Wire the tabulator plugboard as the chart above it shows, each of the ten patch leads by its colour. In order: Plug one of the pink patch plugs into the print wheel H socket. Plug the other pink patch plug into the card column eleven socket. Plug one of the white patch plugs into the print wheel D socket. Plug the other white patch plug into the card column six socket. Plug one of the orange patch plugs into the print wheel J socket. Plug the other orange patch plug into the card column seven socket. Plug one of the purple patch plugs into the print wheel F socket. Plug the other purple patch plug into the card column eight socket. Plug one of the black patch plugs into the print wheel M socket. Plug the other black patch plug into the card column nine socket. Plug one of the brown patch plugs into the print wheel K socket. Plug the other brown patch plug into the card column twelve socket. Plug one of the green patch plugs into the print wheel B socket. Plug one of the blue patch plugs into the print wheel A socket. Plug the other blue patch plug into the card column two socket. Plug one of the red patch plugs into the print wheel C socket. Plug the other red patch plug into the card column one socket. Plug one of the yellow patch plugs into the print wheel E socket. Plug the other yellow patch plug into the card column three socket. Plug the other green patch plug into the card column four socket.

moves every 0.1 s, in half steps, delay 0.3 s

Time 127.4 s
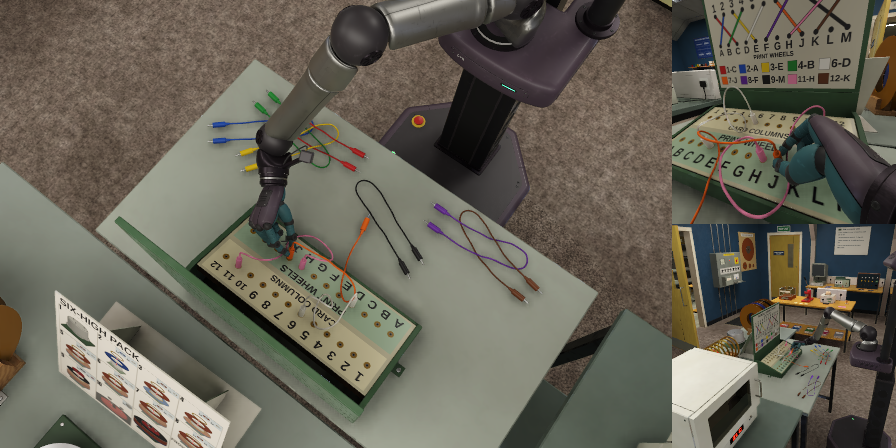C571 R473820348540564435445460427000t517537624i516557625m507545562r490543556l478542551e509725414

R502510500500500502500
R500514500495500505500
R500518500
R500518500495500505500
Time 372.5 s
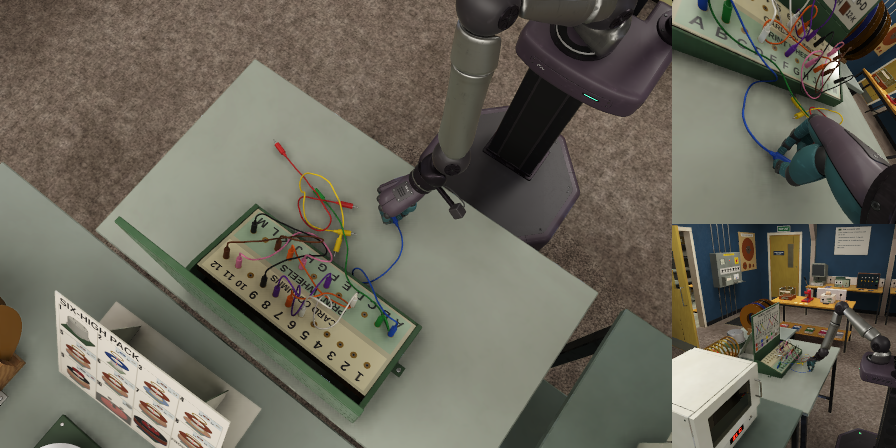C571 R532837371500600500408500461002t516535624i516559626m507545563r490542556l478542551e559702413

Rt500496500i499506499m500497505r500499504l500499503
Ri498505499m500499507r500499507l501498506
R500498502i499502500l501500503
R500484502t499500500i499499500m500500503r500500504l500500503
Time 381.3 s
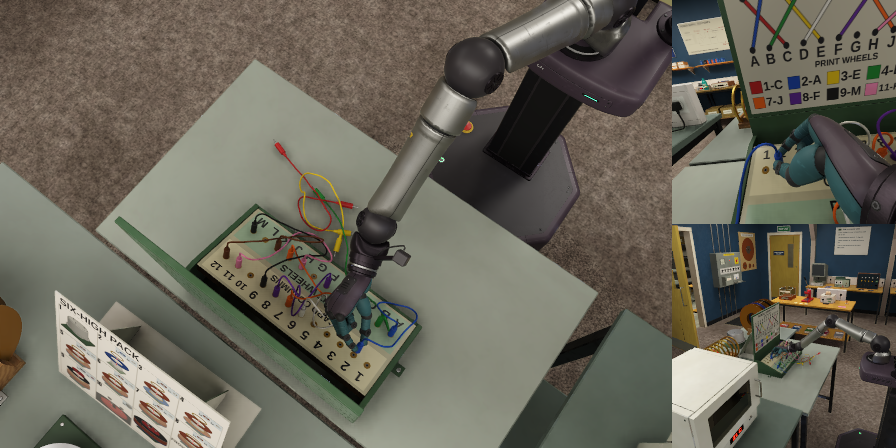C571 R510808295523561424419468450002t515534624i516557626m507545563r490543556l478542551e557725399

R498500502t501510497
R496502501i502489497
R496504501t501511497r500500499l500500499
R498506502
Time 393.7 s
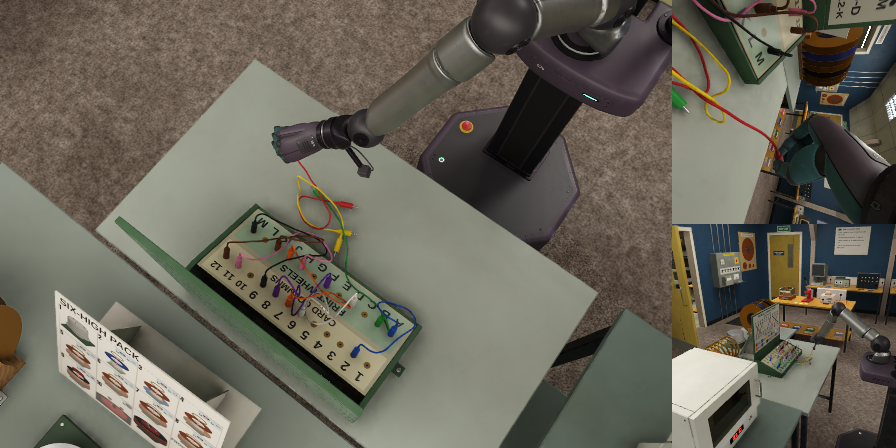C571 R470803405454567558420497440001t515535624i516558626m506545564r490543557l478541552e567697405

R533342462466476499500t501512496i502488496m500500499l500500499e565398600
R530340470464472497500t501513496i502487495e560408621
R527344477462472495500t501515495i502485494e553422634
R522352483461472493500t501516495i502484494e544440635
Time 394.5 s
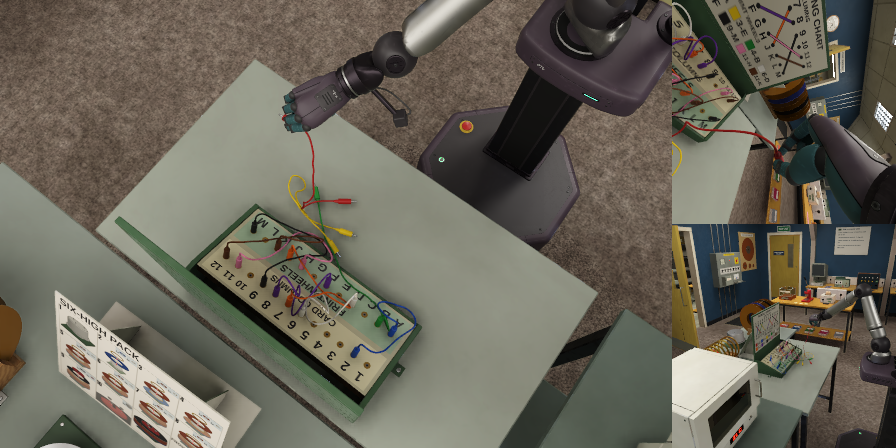C571 R480754391445582516438473426000t515536624i516558626m506545563r490543556l478541551e588667438

R501350504461466477500e504502587
R499342506459464472500
R497340508460462466500
R493340509465462463500
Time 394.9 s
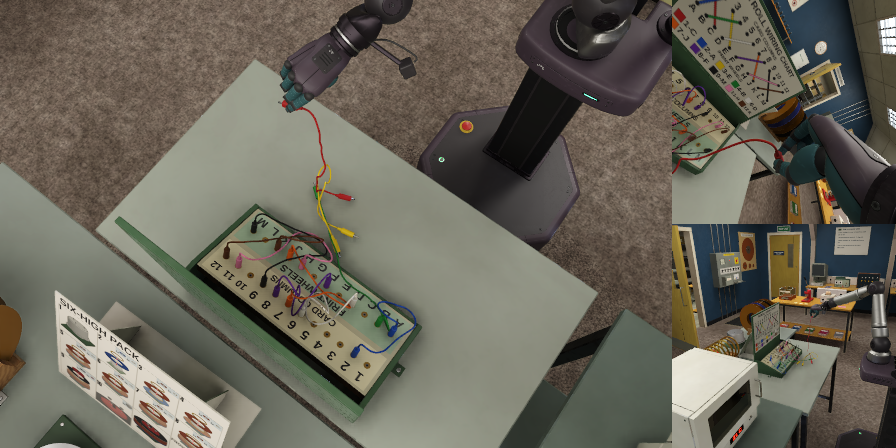C571 R481733389454588491447464423000t515536624i516558626m506545563r490543556l478541551e590665456

R491342509467462461500
R492352511473464460500
R495364509477466461500
R501380506483468463500
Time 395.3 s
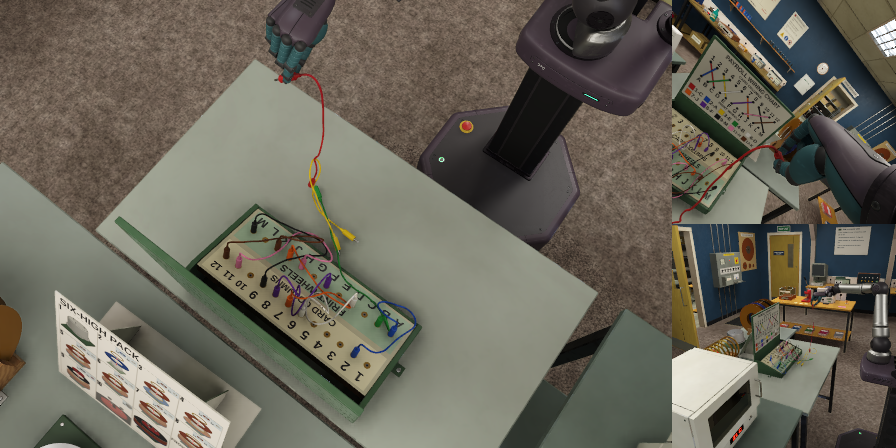C571 R481707388476590465456457421000t515536624i516558626m506545563r490543556l478541551e585668461

R509398505488472466500
R518418502492476471500
R520444503495482477500
R520466501496488485500
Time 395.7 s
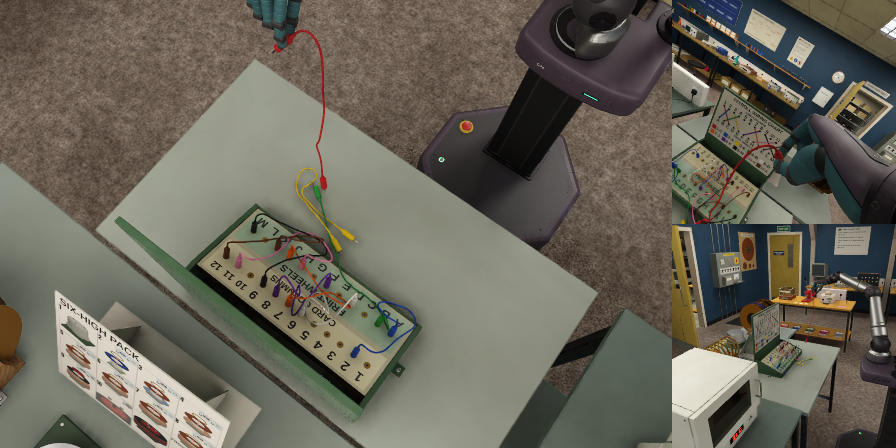C571 R481686389502588453462457418000t515536624i516558626m506545563r490543556l478541551e569679457

R514482502
hold
hold
hold
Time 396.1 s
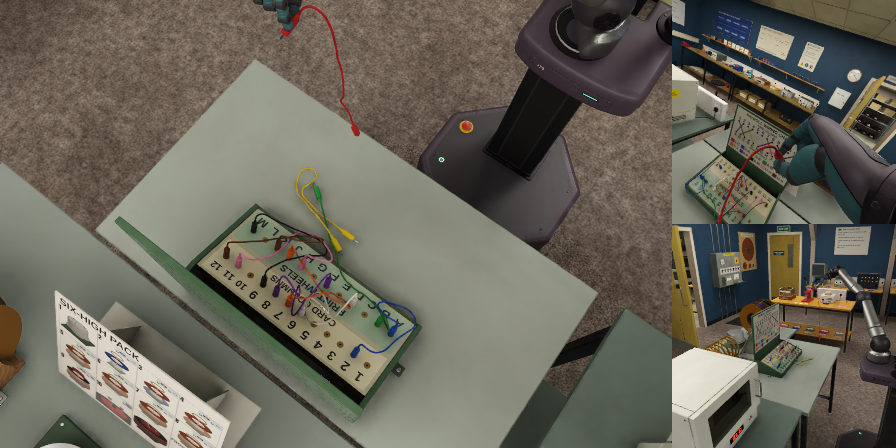C571 R484679389515586451465459416000t515536624i516558626m506545563r490543556l478541551e560687451

hold
hold
R506498501
R508498499
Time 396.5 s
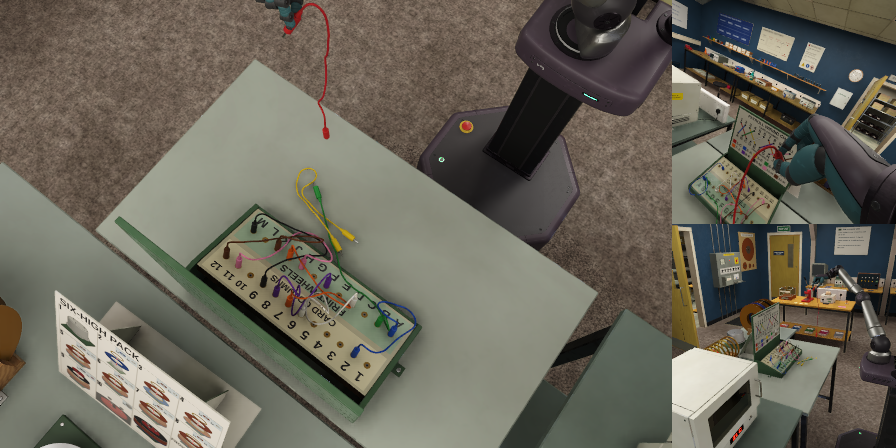C571 R484678389516586451465459416000t515536624i516558626m506545563r490543556l478541551e559688450

hold
hold
hold
hold
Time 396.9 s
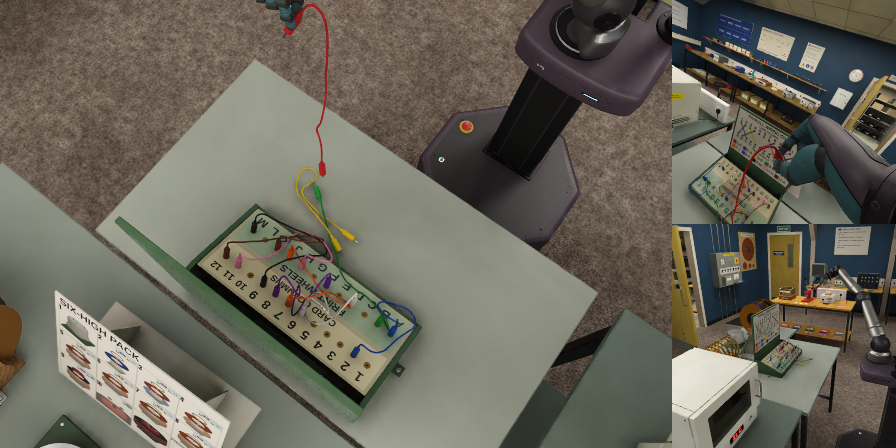C571 R485678388516586451465459416000t515536624i516558626m506545563r490543556l478541551e560687451

hold
hold
hold
hold
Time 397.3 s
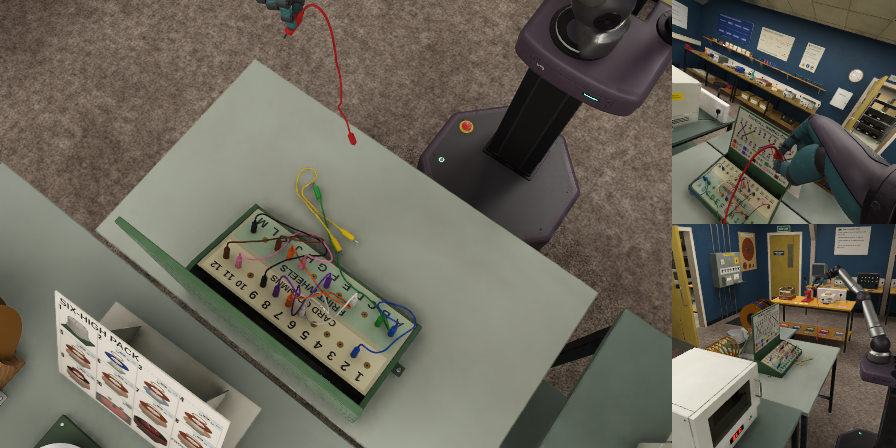C571 R485678388516586451465459416000t515536624i516558626m506545563r490543556l478541551e560687451

hold
hold
hold
hold
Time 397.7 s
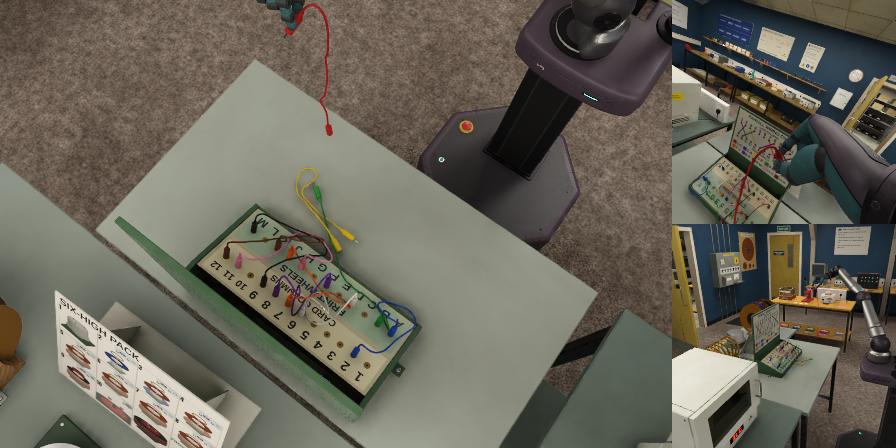C571 R485678388516586451465459416000t515536624i516558626m506545563r490543556l478541551e560687451

hold
hold
hold
hold
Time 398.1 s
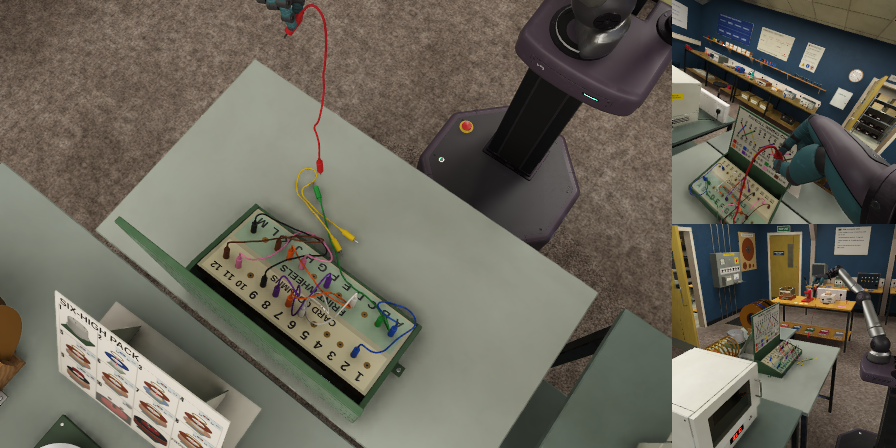C571 R485678388516586451465459416000t515536624i516558626m506545563r490543556l478541551e560687451

hold
hold
hold
hold
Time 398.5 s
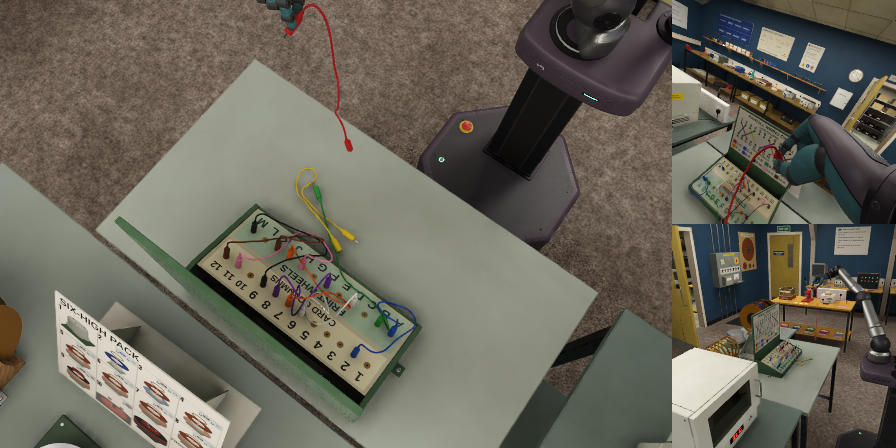C571 R485678388516586451465459416000t515536624i516558626m506545563r490543556l478541551e560687451

hold
hold
hold
hold
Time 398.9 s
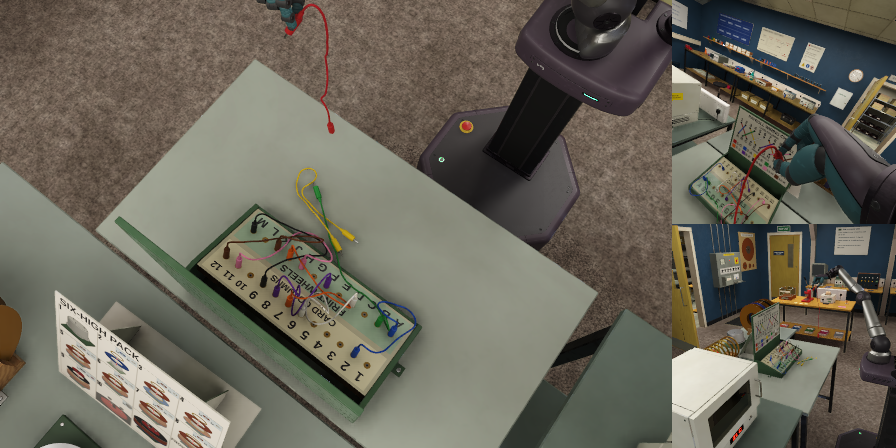C571 R485678388516586451465459416000t515536624i516558626m506545563r490543556l478541551e560687451

hold
hold
R514492500501496496500
R527488498499492490500
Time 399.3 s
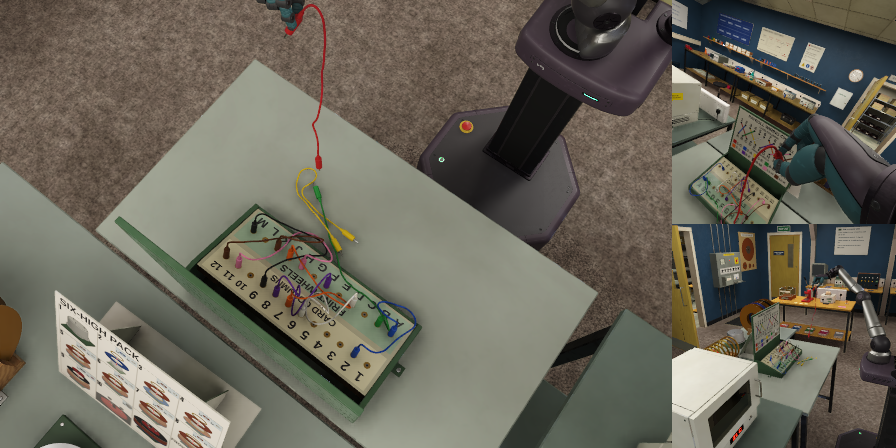C571 R485678388516586451465459416000t515536624i516558626m506545563r490543556l478541551e560687451

R551492493498486482500
R578504490497480475500
R598526489500478474500t501513496i502486495
R611550489501478474500t501508497i501491497r500501499
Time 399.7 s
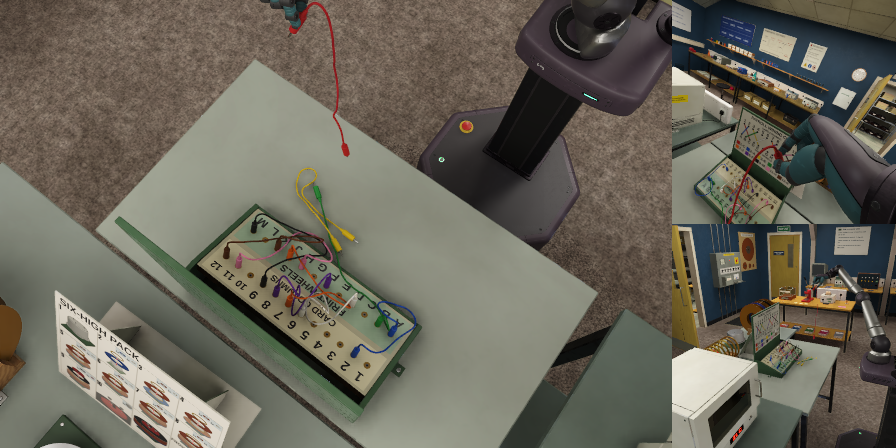C571 R488677388522585452466460415000t515536624i516558626m506545563r490543556l478541551e560688450

R615574485501480476500t501510497i502489496
R620594482503484478500t501512496i502488496
R618612482502488482500t502514495i502487495
R611624483502492488500t502516495i502485495
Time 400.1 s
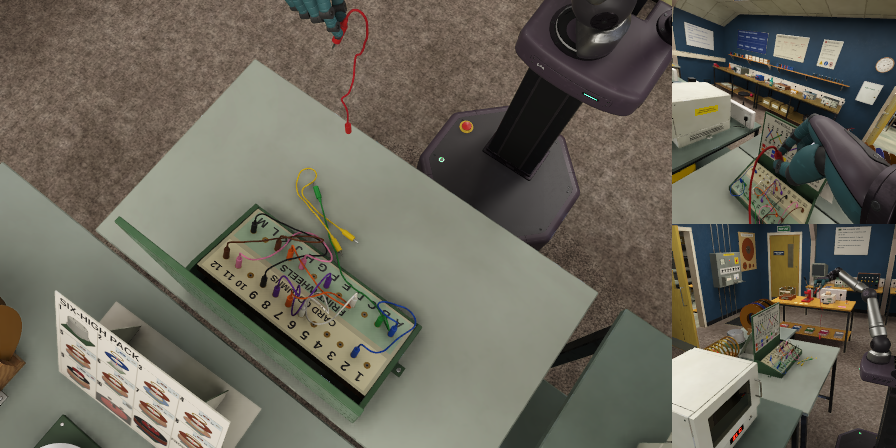C571 R505684386539580455471464411001t515535624i516558626m506545563r490543556l478541551e570678459

R589638484501494492500t502517494i503485494
R563648482
R537656477i503484494
R518660470
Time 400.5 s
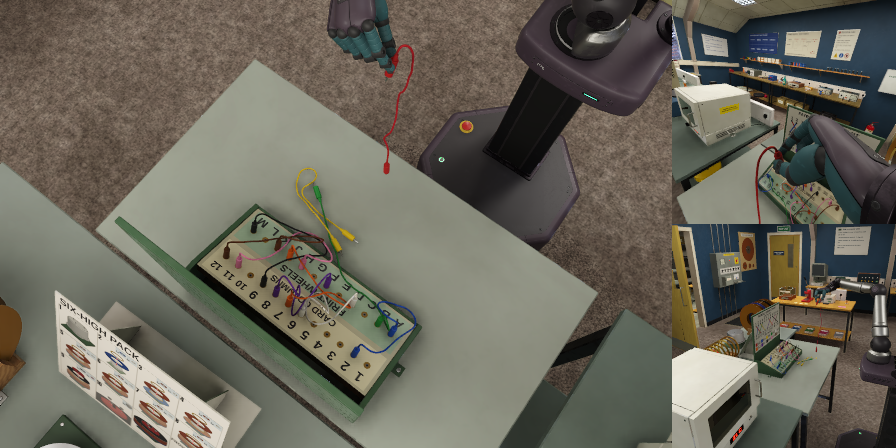C571 R523703383548577458473467409000t515536624i516558626m506545563r490543556l478541551e583670464

R504656456
R498648437
R493640418
R490632406
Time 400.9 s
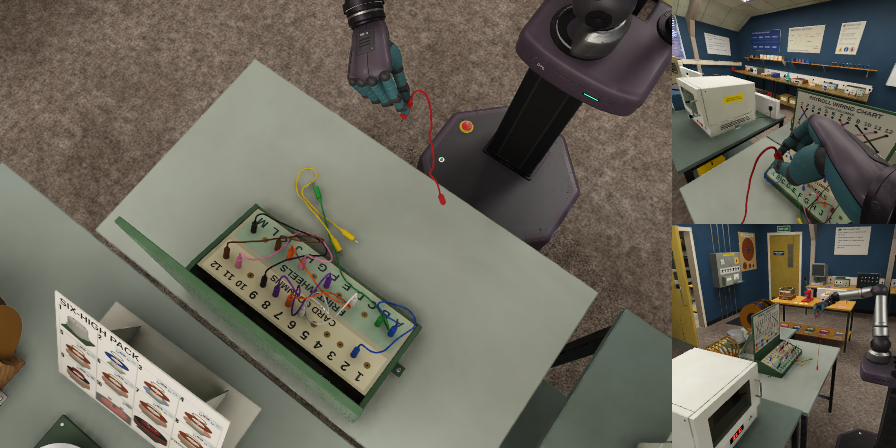C571 R527729378550576458474468409000t515536624i517558626m506545563r490543556l478541551e578673466

R490628396
R490622392
R489620389
R489620389
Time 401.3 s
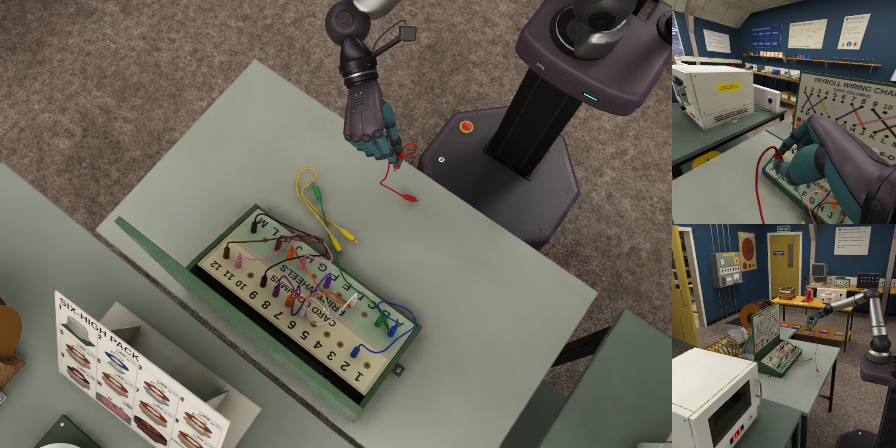C571 R525751363550576459474468409000t515536624i517558626m506545563r490543556l478541551e564684460

R487620389
R487620389
R486622391
R486626395
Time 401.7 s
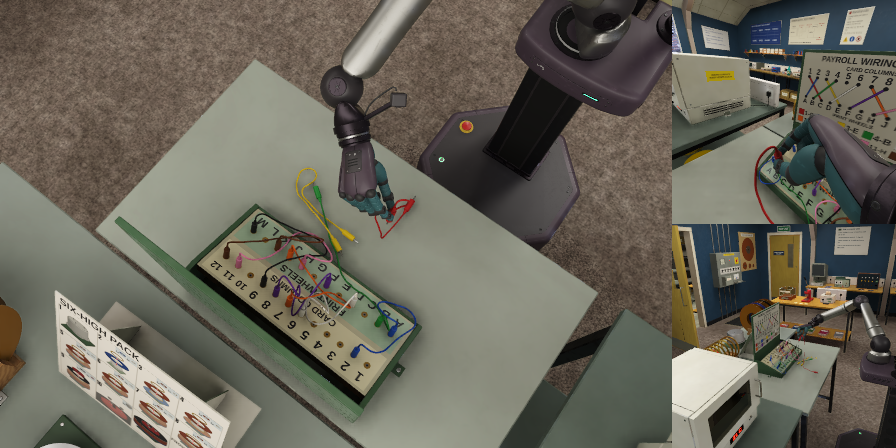C571 R523772345550576459474468409000t515536624i517558626m506545563r490543556l478541551e551699449

R485626403
R481628417
R479618435
R480604453
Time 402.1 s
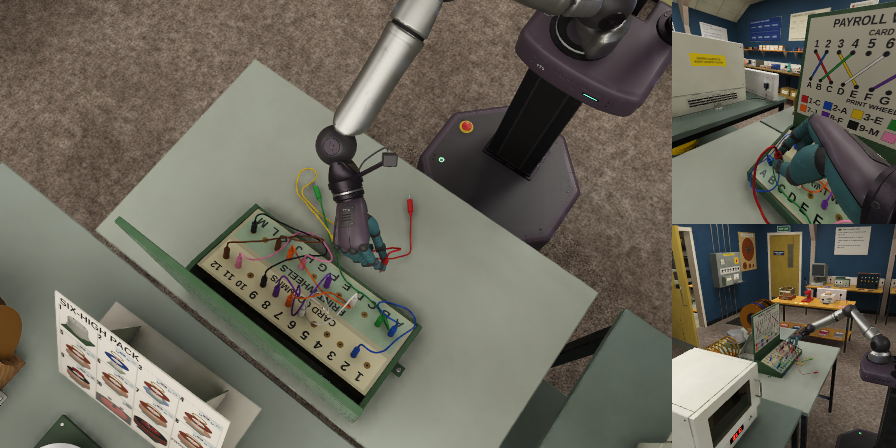C571 R520792327550576459474468409000t515536624i517558626m506545563r490543556l478541551e544718434

R484580470t503516495
R490556483
R495532491
Rt502511496i501489496
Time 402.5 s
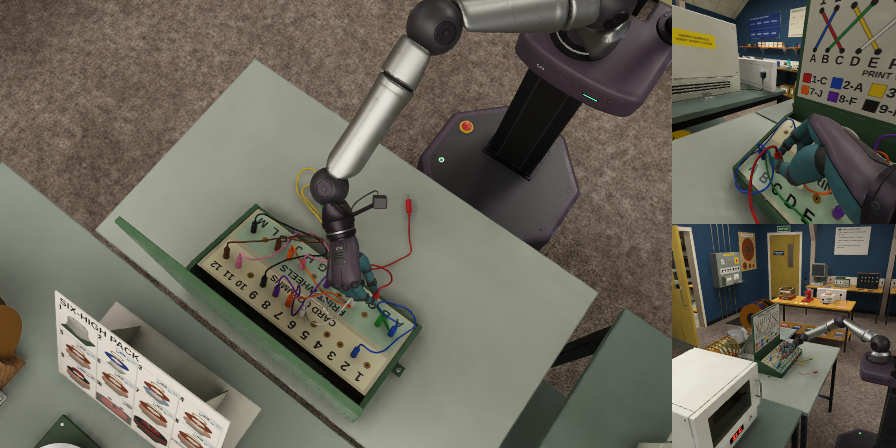C571 R517811318550576459474468409000t515536624i517558626m506545563r490543556l478541551e543736423

Rt500507498i501491497
Rr500499501
Rm500500501l501500501
hold
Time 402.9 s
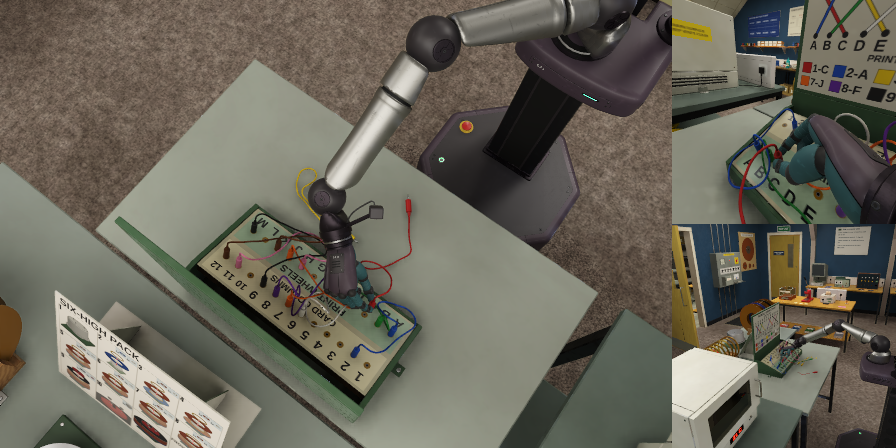C571 R516815317549577459474468409001t516536624i516558626m506545563r490543556l478541551e543740421

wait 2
R500498500
R498498500
hold
R500498502
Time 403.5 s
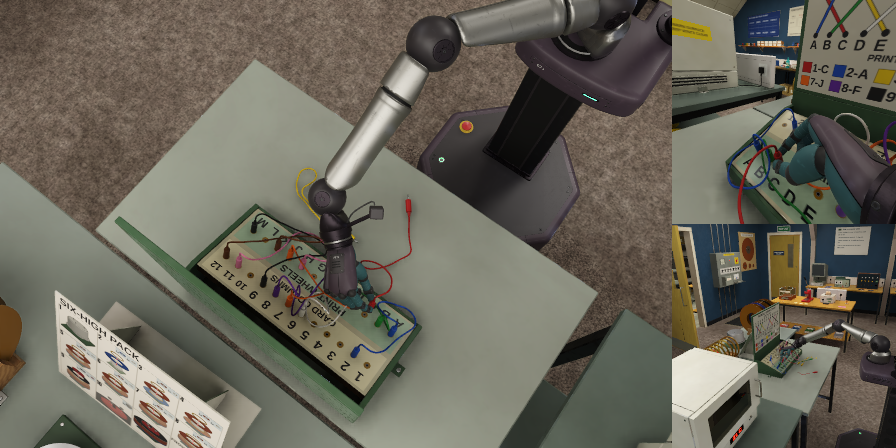C571 R516815317549577459474468409001t516535625i516558626m506545564r490542557l478541552e543740421

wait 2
R500500502
R496502499
R496506499t500507498i501492498m500500501r500500501l500500501
R498508498
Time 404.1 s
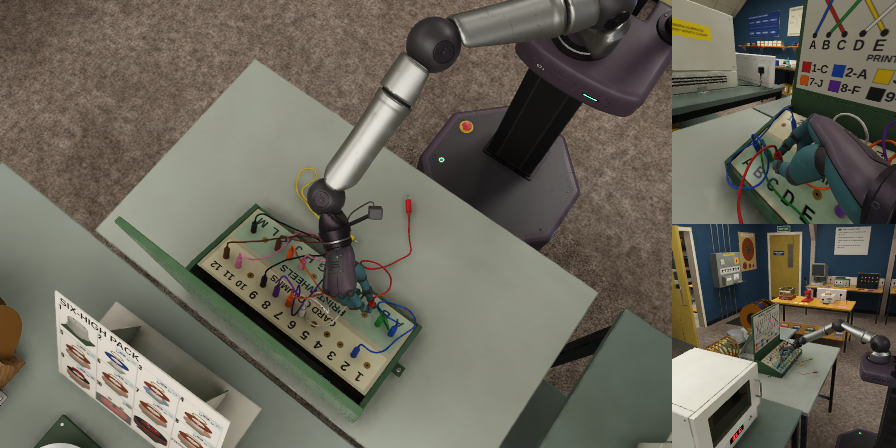C571 R515815317549577459474468409001t516535625i516558626m506545564r490542557l478541552e543741421

R498508500
R498510498m500500501
R498512498
R500512498
